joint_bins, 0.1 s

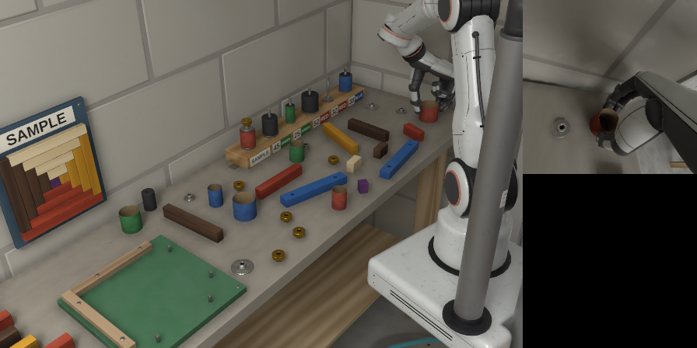R joints 27 19 101 -63 71 83, 512 -373 45, 0 0 -100, -30 -95 0, 46, tips 21 33 176, 34 100 178, 9 100 178, -14 57 86, -30 57 77. Torso joints 410. Base. Camera -517 894 832, 71 -46 -54, -57 -82 -5

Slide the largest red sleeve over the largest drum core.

128 127 128 128 129 126 59 128 128 128 128 128 128 128 128 128 128 128 126 128 128 127 128 128 128 128
